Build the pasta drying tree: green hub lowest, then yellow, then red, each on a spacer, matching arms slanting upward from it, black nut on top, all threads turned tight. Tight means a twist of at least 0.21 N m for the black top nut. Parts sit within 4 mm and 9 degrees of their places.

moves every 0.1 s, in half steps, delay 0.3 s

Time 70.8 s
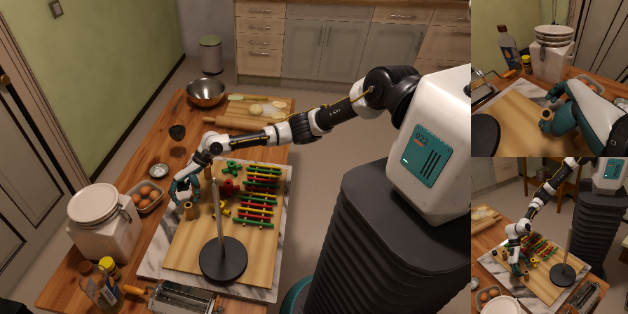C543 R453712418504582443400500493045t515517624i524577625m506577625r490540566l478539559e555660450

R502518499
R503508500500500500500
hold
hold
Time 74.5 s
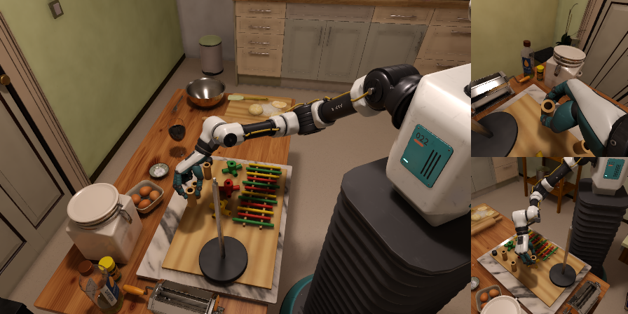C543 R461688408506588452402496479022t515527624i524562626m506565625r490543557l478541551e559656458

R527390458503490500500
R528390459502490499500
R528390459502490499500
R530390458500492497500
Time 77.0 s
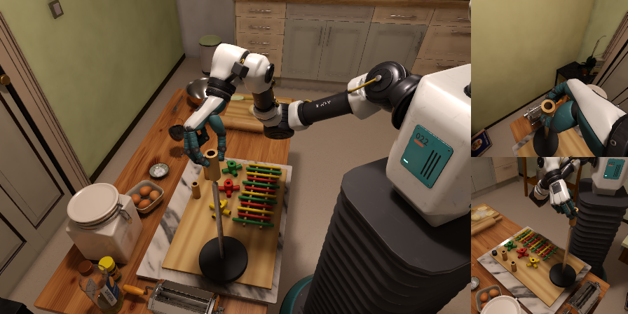C543 R485620374523584450409501459022t515527624i524562626m506565625r490543556l478541551e532646441

R503528497
R502530499t502508499i498494498r500500499
R500540497
R502550496
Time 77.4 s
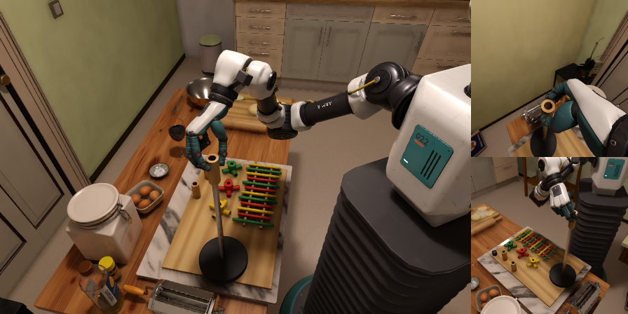C543 R486625375520585451409498459022t515527624i524562626m506565625r490543556l478541551e535648444

R503566497
R503578497
R503586497
R503586497
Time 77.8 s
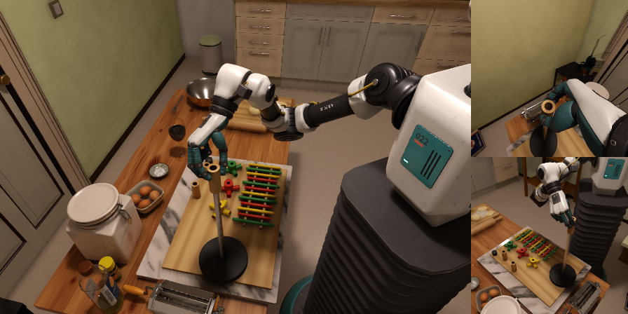C543 R485634375520585451409498459022t516527625i523562626m506565625r490543556l478541551e540652445

R502584499t500508498
R500584497
R502586496
R503586497
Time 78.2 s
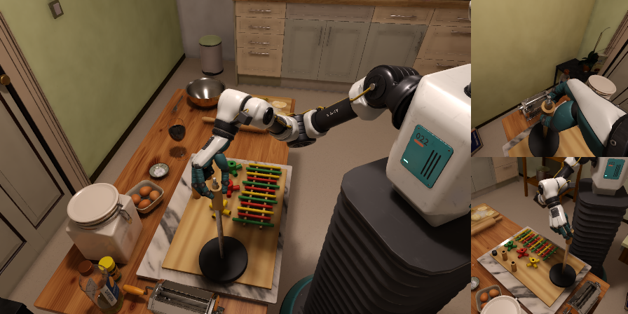C543 R486651375520585451409498459022t516527625i523562626m506565625r490543556l478541551e551660446

R502584499
R502584499
R502586499
R502584499
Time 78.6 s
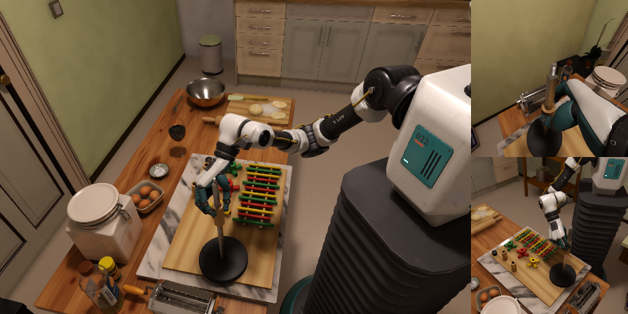C543 R486669374520585451409498459022t516527625i523562626m506565625r490543556l478541551e561668442

R502584499
R502584496
R502586499
R502582499
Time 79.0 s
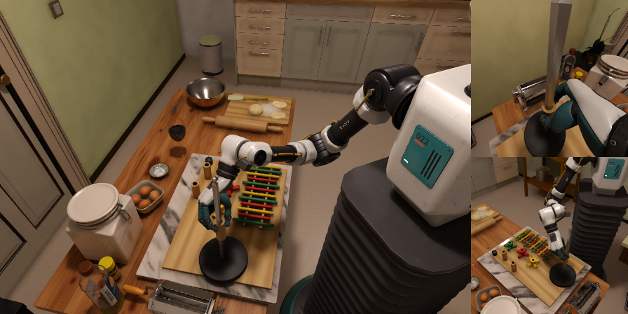C543 R486688375520585451409498459022t516527625i523562626m506565625r490543556l478541551e569673438

R502572499
R502558499
R502538499
R502524499
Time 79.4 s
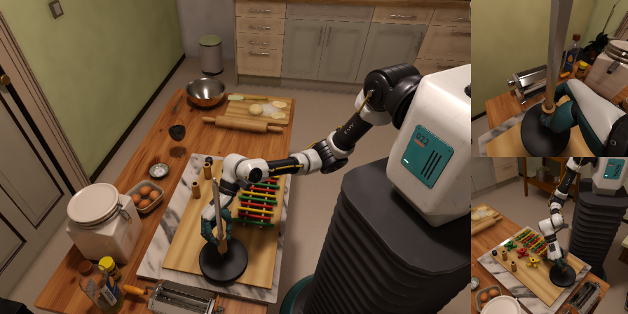C543 R486706374520585451409498459022t516527625i523562626m506565625r490543556l478541551e574676433

R502510499
hold
R502498499
Rt499508498
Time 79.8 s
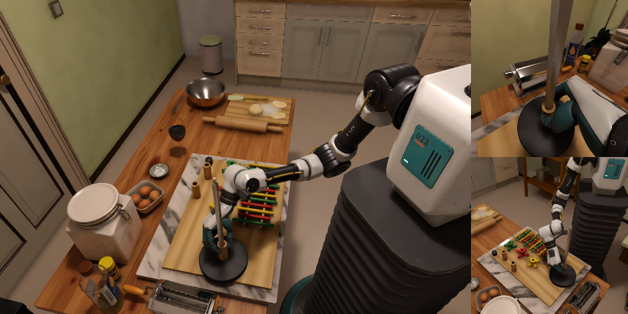C543 R486715374520585451409498459021t516527625i523562626m506565625r490543556l478541551e575677430

hold
R502498499503500500500t500504499i500497499m500499500
R502498499504500502500t501500500i500500501m500499500
Rt500498500i500502500m500502500
R500496500t500496500i499504500m500504500
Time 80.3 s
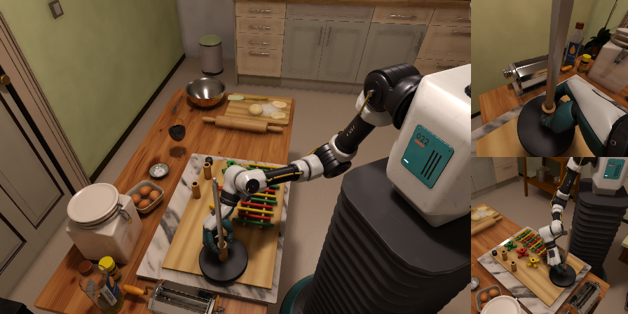C543 R486716374519585451409498459021t515527624i523562626m506565625r490543556l478541551e576677430

R497492508t500490500i500513499m500511500r500499502l500500501
R491486521t500488500i500517499m500513500r500497503l501497503
R486480533500502500500t500492500i500512500m500509500r500498506l501498505
R483478541500508497500i500505500r500499504l501499503
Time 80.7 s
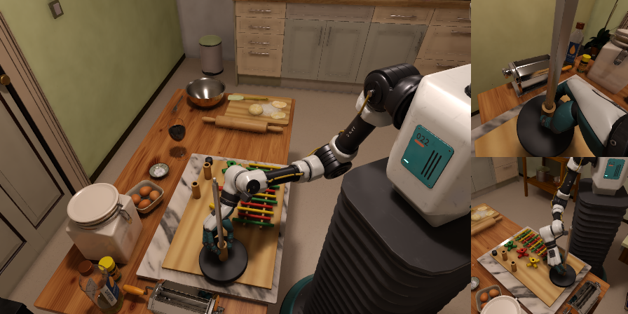C543 R486716375519586452409498459026t516525625i523564626m506567625r490543556l478541551e576677429

R487480549502522496500t499499500l501500502
R492486558503536495500r500500502l500500502
R500492564503548495500l500500502
R504498565503554495500r500500502
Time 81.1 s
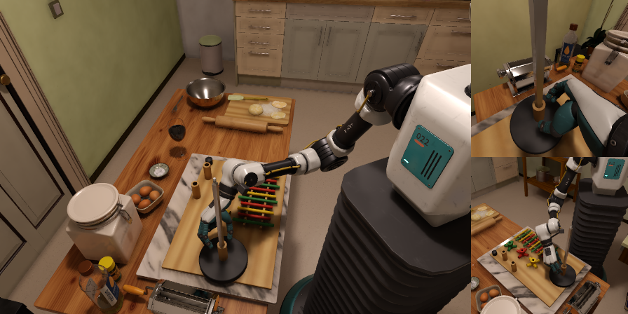C543 R483713381519586452408498462050t516514625i523580626m506579625r490540561l478539555e574674436

R509500569503556495500t500501500r500500502l501500502
R512502572505556496500r500500502
R512500575506556498500r500500502l500500502
R515500575507556499500l500500501
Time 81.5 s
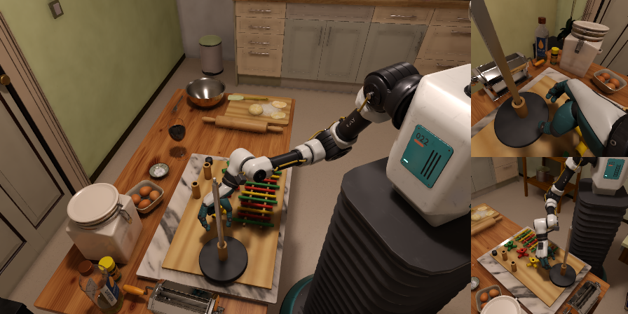C543 R482712394507586450400503492051t515514625i523580626m506579625r490540563l478539557e580672445

R514498578506558500500
R517500581507558502500
R517498583505556503500
R518498588505556503500
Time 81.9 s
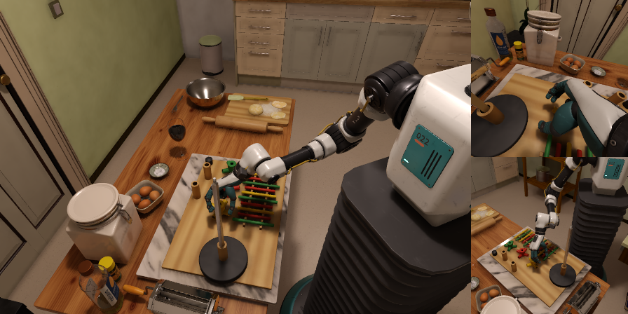C543 R484712410489588453405505532050t515514625i523580626m506579625r490540565l479539559e589669451

R518498591504558505500
R518498591504558507500
R518498593504558507500
R514500596501558507500
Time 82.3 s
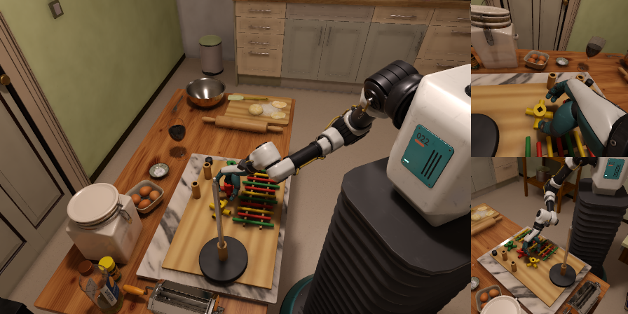C543 R487712428471589465425502566050t515514625i523580626m506579625r490540566l479539559e595665457

R513502597499558508500
R513506597498556510500
R513510592498554510500
R511516583498550510500
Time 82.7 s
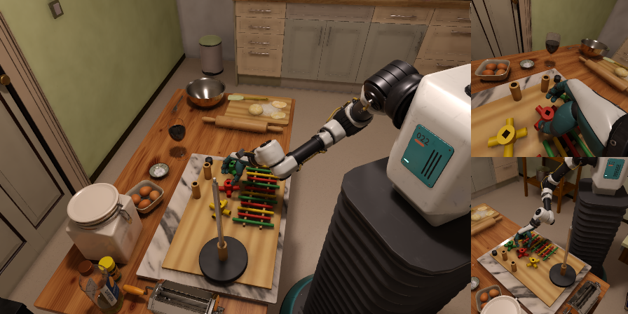C543 R490712449455587481458498591050t515514625i523580626m506579625r490540566l479539559e596660464

R507518563497540508500
R504518541497528505500
R501514523498518504500
hold
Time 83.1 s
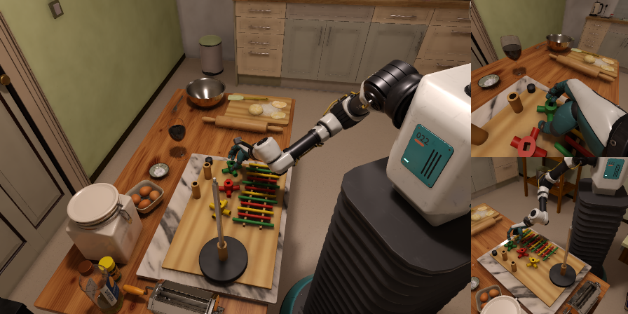C543 R492714469445584499495498600050t515514625i523580626m506579625r490540566l479539559e594656468

R500500500
hold
hold
hold
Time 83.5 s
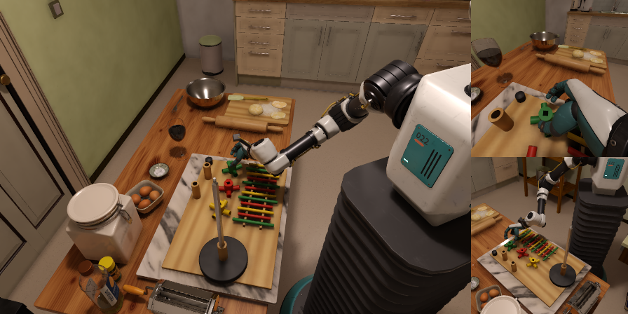C543 R493718476443582506510500599050t515514625i523580626m506579625r490540566l479539559e593658466

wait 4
R497498497
hold
hold
hold
R496510498
R494522500499502498500
R496528498
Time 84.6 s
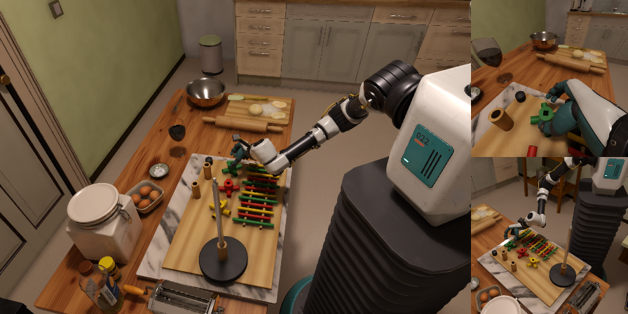C543 R492718475443582506510500600050t515514625i523580626m506579625r490540566l479539559e592658466

R497524497
R500520497
R499514498
R500508497
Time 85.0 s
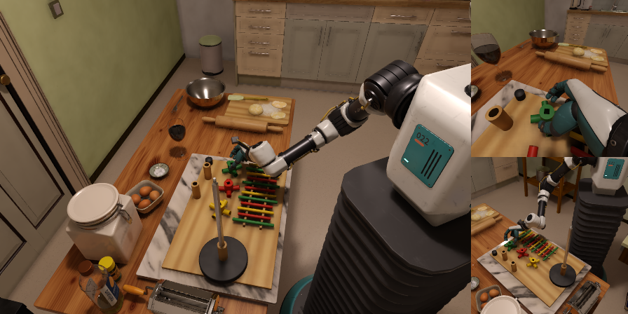C543 R492722476443582506511501599050t515514625i523580626m506579625r490540566l479539559e592661463

hold
hold
R499496498
hold
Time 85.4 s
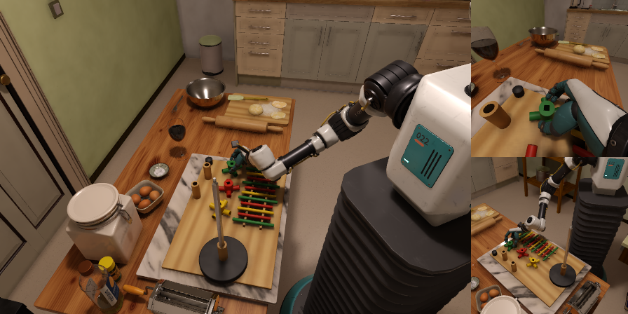C543 R492726476443582506511501599050t515514625i523580626m506579625r490540566l479539559e592663460

hold
Rt500505500i500495500m500495500
hold
Rt500505500i500495500m500495500
Rt500504500i500495500m500495500
Rt500504500i500495500m500495500
Rt500505500i500495500m500495500
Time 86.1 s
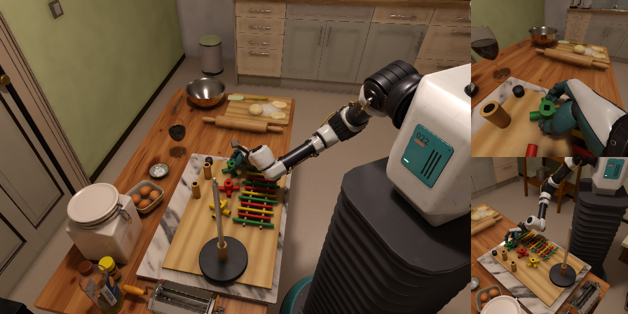C543 R492726476443582506511501599043t515518625i523576626m506575625r490540566l479539559e592663460

Rt500505500i500494500m500495500
Rt500501500i500494500m500499500
Rt500503499i500499499m500499499
Rt500508498i500498499m500497499r500500499l500500499
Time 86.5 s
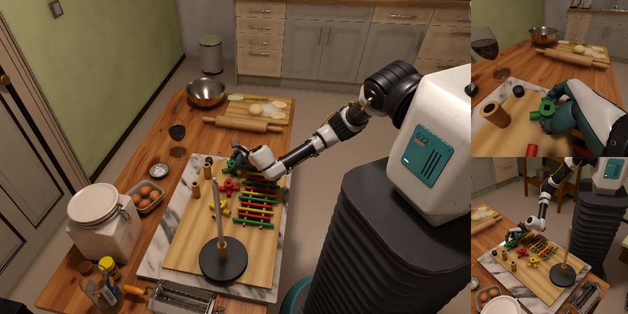C543 R492726476443582506511501599033t515522625i523570626m506570625r490540566l479539559e592663460

R500496497t501512498i500497499m500496499r500500497l501500497
R499486498t501510498
R499476498i499495499m500495498r500500497l501501497
R499480498r500500497l501500497
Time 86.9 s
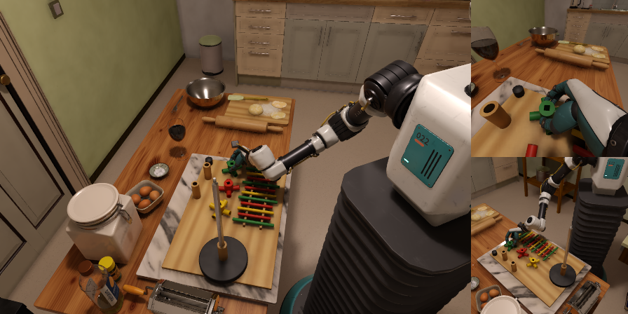C543 R492726476443582506511501599031t515523625i524569625m506569625r490540565l479539559e592663460

R502490499l500500498
Rr500500497l500500498
hold
Rr500501497l500501498
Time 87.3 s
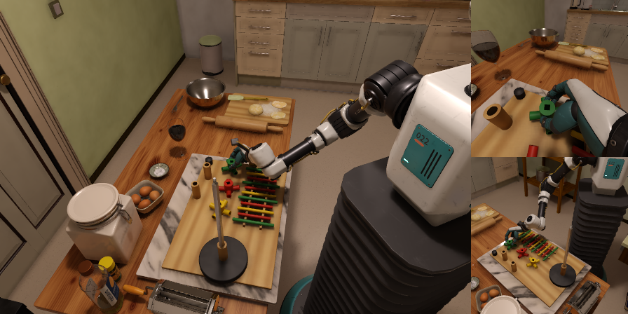C543 R492723476443582506511501599030t515524624i524569626m506569625r490540562l479539555e592662462

R499488496502494499500
R496474493503486497500
R487458479503476497500r499501499l500501499
R476444457503464495500
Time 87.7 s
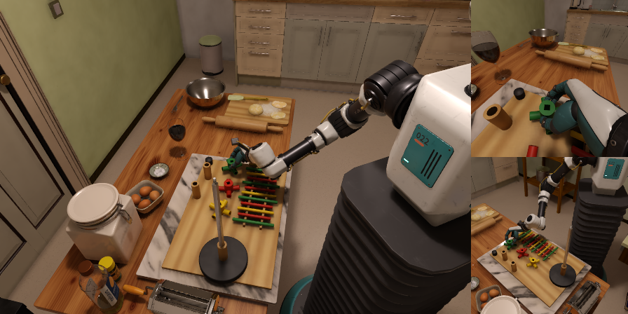C543 R492723476443582506510500599030t515523624i524568625m506569625r491541558l479540553e592662462

R466436437505452493500
R460434423503448492500r500501499l500501499
R459436419503448492500
R456434416503450492500
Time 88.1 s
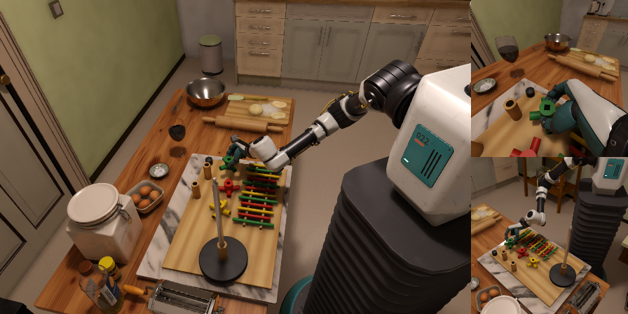C543 R488714470446584496490498599030t515523624i524568625m506569625r490542557l478541552e592656468

R459434416503450492500
R461432415501450492500
R462432414501448492500
R465430414501448492500
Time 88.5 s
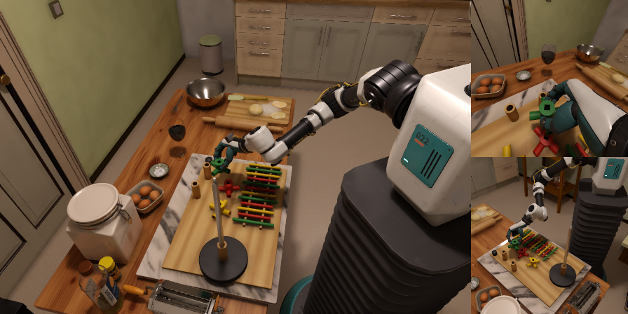C543 R480701453455587480454497589030t515523624i524568625m506569625r490543556l478542551e586649474

R469428416499446493500
R472424416498446491500
R475424419498446491500
R477420419498446491500
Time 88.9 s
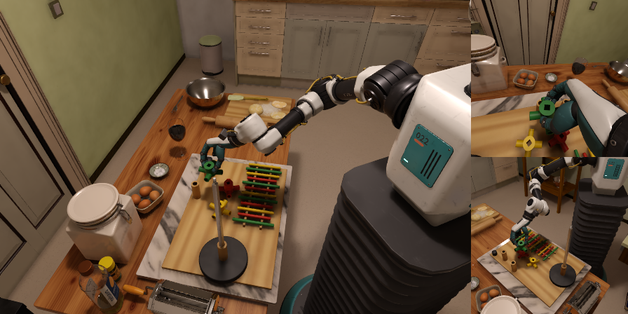C543 R473687435471590466425501566030t515523624i524568625m506569625r490543556l478542551e577642477

R484418421496444490500
R490416421495444491500
R495414425493442492500
R501412428493442492500
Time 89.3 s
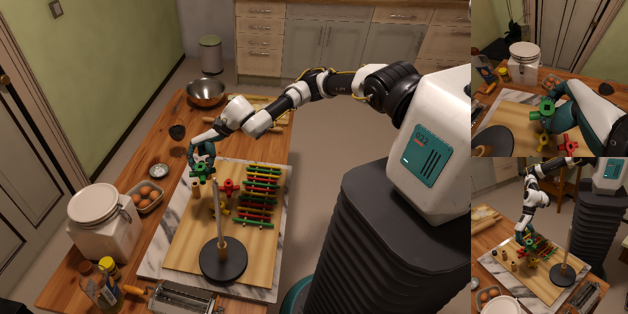C543 R469671418491590457406507533030t515523624i524568625m506569625r490543556l478542551e565635478

R508408430492442494500
R515408432490442495500
R523406435489442496500
R530408440489442496500
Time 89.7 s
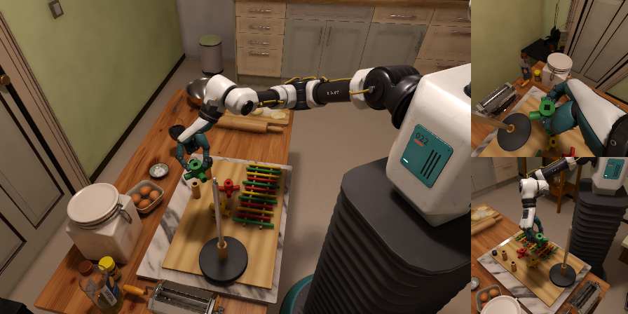C543 R469654404515588455401513492030t515523624i524568625m506569625r490543556l478542551e552640469

R537410442489442499500
R541416441486442502500
R543432439485446505500
R541456441487452509500
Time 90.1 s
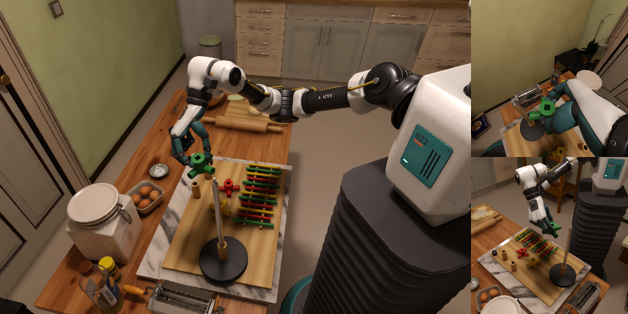C543 R475635391535584459413513452030t515523624i524568625m506569625r490543556l478542551e538641455

R534480447489462509500
R520500459492474507500
R507510475495484504500
R502506487
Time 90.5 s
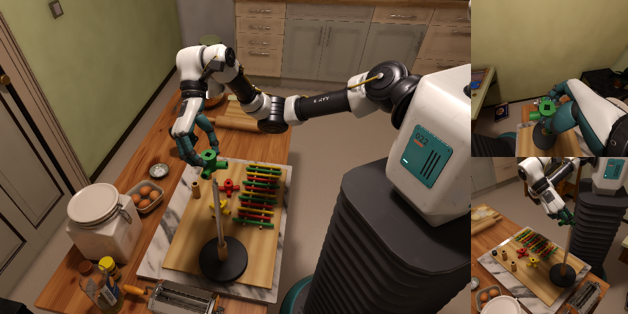C543 R483624379545583467437503423030t515523624i524568625m506569625r490543556l478542551e528640442

R502500496
R503498497
hold
hold
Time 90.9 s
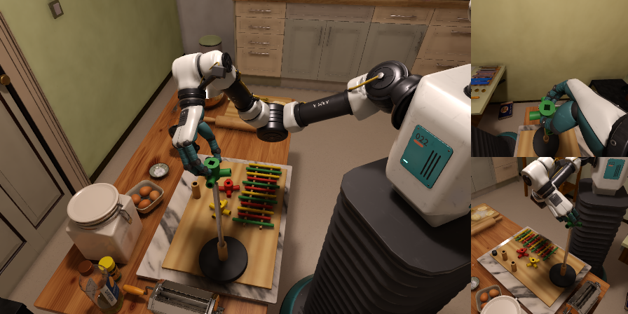C543 R484625375547583469445500417030t515523624i524568625m506569625r490543556l478542551e526642435

hold
hold
hold
R504496499
R507496499
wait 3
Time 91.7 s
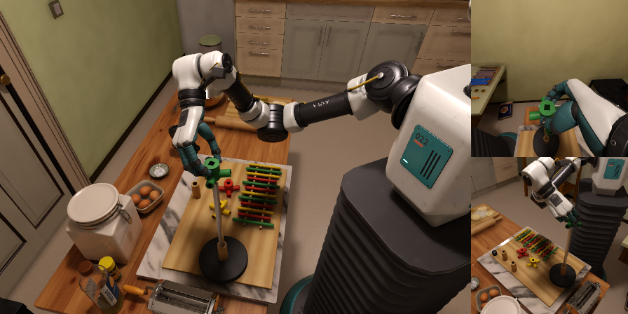C543 R485626375547583469445500417030t515523624i524568625m506569625r490543556l478542551e526642435

R504504499498498501500
R506512500
R506520500
R504526499
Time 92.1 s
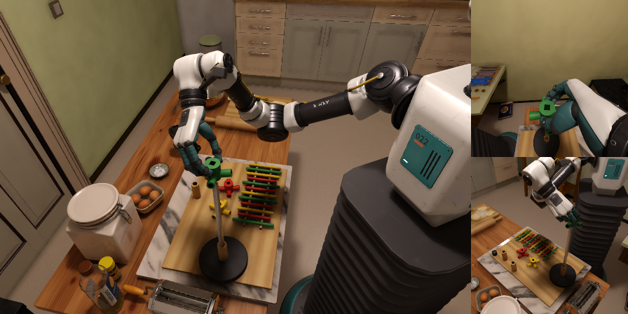C543 R485626375547583469445500417030t515523624i524568625m506569625r490543556l478542551e526642435

R504528499
R503532497
R502540499
R503550497
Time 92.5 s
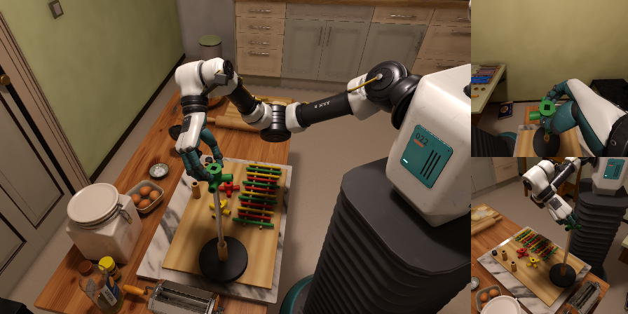C543 R485631375547583469445499416030t515523624i524568625m506569625r490543556l478542551e529645437

R504564499
R504576499
R503584497
R503584497500498500500
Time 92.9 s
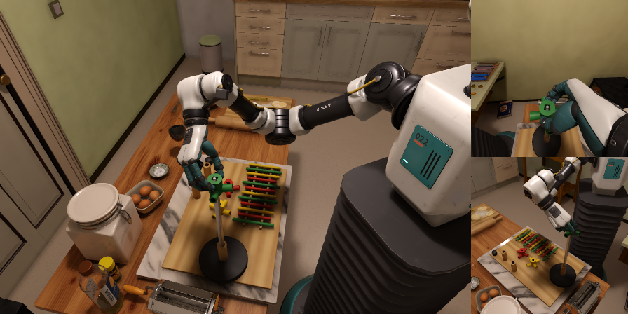C543 R485641375546583469445499416030t515523624i524568625m506569625r490543556l478542551e533649438

R503584500
R503584500
R503584497
R503584497
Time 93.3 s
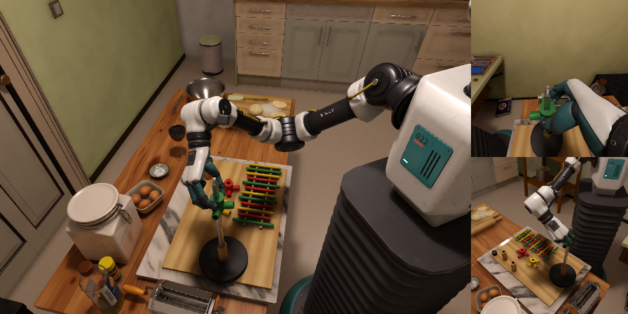C543 R485658375547583469446499416030t515524624i524569625m506569625r490543556l478542551e539656438

R502582499
R503582500
R503584500
R502580499
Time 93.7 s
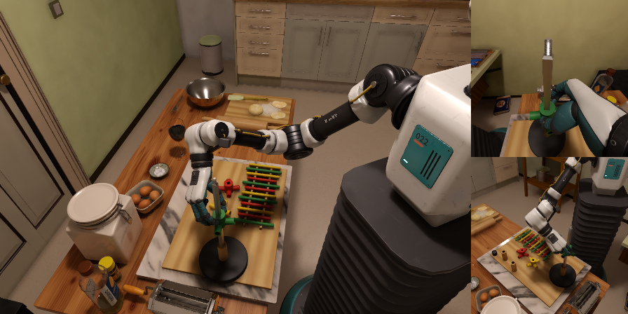C543 R485677375547583469446499416030t515524624i524568625m506569625r490543556l478542551e546662435

R502568499501498502500
R503554497
R502538499
R503524500
